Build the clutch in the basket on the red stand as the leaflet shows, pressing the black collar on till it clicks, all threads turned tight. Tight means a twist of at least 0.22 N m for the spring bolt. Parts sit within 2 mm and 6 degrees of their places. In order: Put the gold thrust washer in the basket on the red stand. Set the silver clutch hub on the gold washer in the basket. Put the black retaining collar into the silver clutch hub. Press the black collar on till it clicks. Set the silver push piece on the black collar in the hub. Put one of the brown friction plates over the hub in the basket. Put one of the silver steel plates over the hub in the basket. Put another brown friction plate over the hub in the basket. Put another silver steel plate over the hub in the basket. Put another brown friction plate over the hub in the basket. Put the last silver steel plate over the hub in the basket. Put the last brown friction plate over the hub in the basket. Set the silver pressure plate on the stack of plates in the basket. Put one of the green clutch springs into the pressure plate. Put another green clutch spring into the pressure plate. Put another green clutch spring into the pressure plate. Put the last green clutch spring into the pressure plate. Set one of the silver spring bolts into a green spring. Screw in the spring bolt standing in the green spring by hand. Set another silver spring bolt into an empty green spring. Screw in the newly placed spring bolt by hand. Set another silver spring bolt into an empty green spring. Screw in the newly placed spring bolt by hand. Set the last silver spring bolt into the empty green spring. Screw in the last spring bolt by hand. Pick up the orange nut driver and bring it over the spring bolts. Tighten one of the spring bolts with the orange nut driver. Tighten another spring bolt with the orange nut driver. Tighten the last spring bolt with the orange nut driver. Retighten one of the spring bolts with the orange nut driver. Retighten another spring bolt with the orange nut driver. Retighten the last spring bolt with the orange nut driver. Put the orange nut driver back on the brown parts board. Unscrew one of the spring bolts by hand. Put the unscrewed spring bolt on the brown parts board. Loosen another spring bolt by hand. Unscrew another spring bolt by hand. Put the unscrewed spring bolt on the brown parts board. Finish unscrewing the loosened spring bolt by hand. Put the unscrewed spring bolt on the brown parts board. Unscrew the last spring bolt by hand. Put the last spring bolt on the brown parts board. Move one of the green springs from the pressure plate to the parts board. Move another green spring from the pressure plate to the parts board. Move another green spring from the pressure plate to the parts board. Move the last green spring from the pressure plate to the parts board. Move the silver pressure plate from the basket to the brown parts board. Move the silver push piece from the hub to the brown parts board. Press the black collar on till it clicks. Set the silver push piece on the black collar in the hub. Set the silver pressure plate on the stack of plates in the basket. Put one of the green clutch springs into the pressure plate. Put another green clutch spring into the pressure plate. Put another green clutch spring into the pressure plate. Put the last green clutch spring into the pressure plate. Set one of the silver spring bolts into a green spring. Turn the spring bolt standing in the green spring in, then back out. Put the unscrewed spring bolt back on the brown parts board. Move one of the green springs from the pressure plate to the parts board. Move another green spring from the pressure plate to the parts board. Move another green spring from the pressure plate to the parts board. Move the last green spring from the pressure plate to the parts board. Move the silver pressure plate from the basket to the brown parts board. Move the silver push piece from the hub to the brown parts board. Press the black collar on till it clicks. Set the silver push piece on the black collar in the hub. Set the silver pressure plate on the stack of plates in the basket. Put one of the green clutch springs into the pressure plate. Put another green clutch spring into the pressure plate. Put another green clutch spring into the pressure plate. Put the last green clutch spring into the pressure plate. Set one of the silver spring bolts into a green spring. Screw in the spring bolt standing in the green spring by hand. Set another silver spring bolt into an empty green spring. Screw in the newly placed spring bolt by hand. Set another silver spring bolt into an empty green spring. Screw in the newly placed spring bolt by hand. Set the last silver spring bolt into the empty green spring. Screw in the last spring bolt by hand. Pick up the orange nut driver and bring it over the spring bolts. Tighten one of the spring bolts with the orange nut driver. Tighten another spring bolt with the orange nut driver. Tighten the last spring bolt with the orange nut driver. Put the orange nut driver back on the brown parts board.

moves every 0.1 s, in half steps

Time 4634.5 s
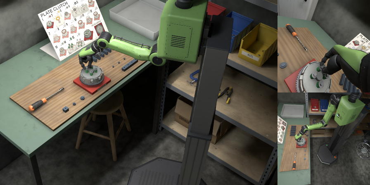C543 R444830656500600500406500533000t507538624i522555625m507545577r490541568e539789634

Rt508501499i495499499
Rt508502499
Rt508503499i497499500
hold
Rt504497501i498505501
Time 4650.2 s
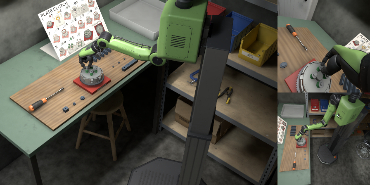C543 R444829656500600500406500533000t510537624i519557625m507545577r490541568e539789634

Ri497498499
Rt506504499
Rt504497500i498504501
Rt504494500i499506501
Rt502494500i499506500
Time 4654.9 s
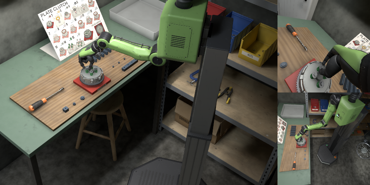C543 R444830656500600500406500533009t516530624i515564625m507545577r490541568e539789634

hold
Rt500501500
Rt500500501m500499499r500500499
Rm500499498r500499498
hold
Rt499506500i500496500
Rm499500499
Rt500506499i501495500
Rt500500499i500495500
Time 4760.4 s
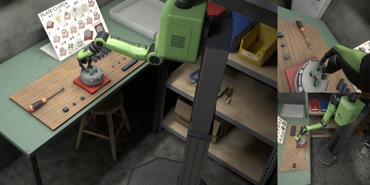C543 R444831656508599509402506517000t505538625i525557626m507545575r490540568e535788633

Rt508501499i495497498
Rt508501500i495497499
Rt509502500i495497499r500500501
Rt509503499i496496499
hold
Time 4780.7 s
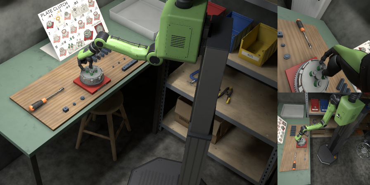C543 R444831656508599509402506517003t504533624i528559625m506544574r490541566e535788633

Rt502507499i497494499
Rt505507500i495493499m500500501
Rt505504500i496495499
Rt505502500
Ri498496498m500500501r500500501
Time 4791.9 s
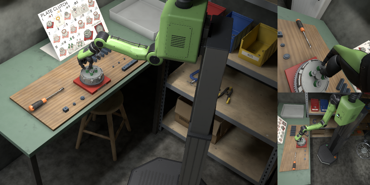C543 R444831656508599509402506517005t514532624i516559626m506545575r490541568e535788634

Rt503494501i499505500m500500501
Rt499496500i502504500
Rt492499500i507501500
Rt487503500i512497500
Rt487506500i512494500
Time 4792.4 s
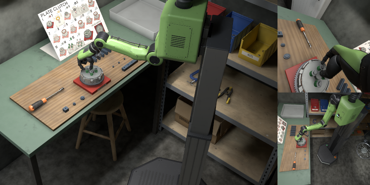C543 R444831656508599509402506517011t509528624i523563626m506545576r490541568e535788633

Rt493507500i507493500
Rt500507500i500493499
Rt503508500i496493499
Rt504507499i495494498
Rt505503500i497496499
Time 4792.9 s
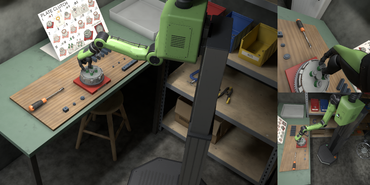C543 R444831656508599509402506517000t504537625i526555626m506545576r490541568e535788633

Ri497497499
Rt506501500i497497499
Rt507501499i495498498
Rt508501499i495498499
Rt508502499i494497499
Rt508503499i495496499
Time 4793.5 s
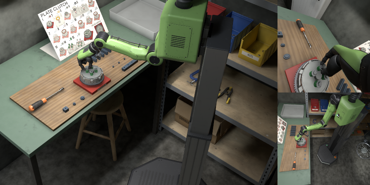C543 R444831656508599509402506517003t510533624i520559626m506545576r490541568e535788633

Rt508504499i496495498
hold
Rt505497500i499502499
Rt503494500i499505500
Rt501495500i500505500
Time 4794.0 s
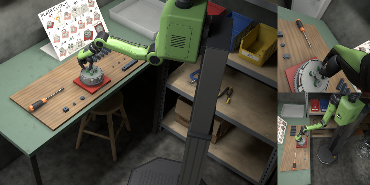C543 R444831656508599509402506517008t516530624i516561626m506545576r490541568e535788633

Rt495497500i505502500
Rt489502500i510498500
Rt487505500i513495500
Rt491507500i509493500
Rt497507500i503494500
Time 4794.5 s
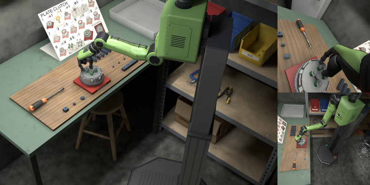C543 R444831656508599509402506517006t504530625i529559626m506545576r490541568e535788633

Rt501508499i497493499
Rt504508499i495493498
Rt505504500i496495499
Rt505502500i497497499
Rt506501500i497497499
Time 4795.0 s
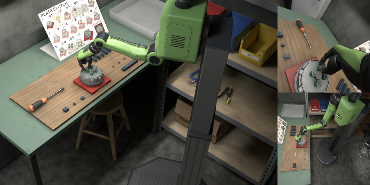C543 R444831656508599509402506517000t505536625i526555626m506545576r490541568e535788633

Rt506501499i496497498
Rt507501499i495498498
Rt508501499i494497498
Rt509502499i495497498
Rt509503499i496496498
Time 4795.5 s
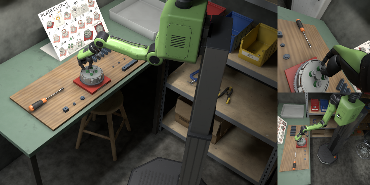C543 R444831656508599509402506517003t511533624i518559626m506545576r490541568e535788634

Ri498496499
Rt505497501i498501501
Rt504494500i499504500
Rt503493501i499505500
Rt497496500i502504500
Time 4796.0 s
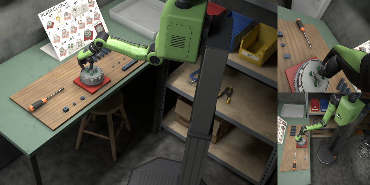C543 R444831656508599509402506517011t517527625i516563626m506545576r490541568e535788633

Rt491500500i508501500
Rt486504500i512496500
Rt488507500i512493500
Rt494507500i506493500
Rt500508499i499493499
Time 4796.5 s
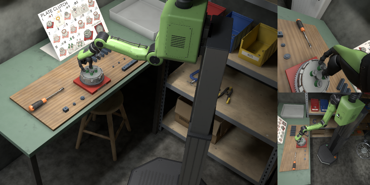C543 R444831656508599509402506517003t503532625i530557626m506545576r490541568e535788633

Rt504509499i495493499
Rt505505500
Ri497496499
Rt505502499i497497498
Rt506501499i496497498
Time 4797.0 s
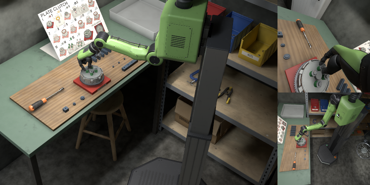C543 R444831656508599509402506517000t505536624i525556626m506545576r490541568e535788633

Rt507501499i495498498
Rt508501499i495498498
Rt508502499i494497498
Rt508502499i495496499
Rt508503499
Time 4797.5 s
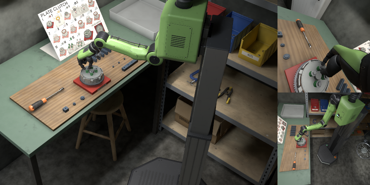C543 R444831656508599509402506517003t512533624i517559626m506545576r490541568e535788634

Rt505498500i498501500
Rt504495501i499503500
Rt503493501i499505500
Rt500495501i501504500
Rt494498500i506502500
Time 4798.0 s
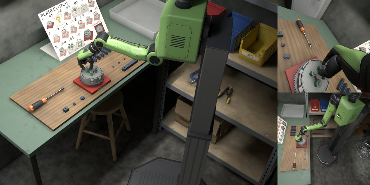C543 R444831656508599509402506517012t516527625i516563626m506545576r490541568e535788633

Rt488503500i511498500
Rt487506500i512494500
Rt491507500i508493500
Rt498507499i501493499
Rt503508499i497493499
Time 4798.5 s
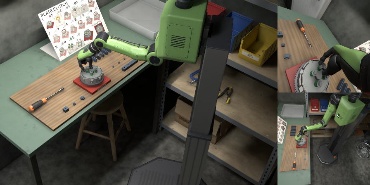C543 R444831656508599509402506517001t503534625i528556626m506545576r490541568e535788633

Rt504508499i495493499
Rt505504500i497496499
Rt504502500i497497499
Rt505502499i497497498
Rt506501499i496497498
Rt507501499i496497498
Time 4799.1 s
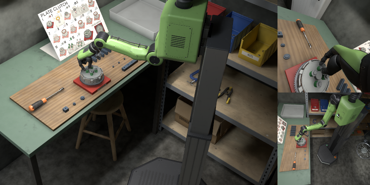C543 R444831656508599509402506517000t506536624i525556626m506545576r490541568e535788633

Rt507501500i496497499
Rt507502500i496497499
Rt507502499i496496498
Ri497496498
Rt503496500i499502499
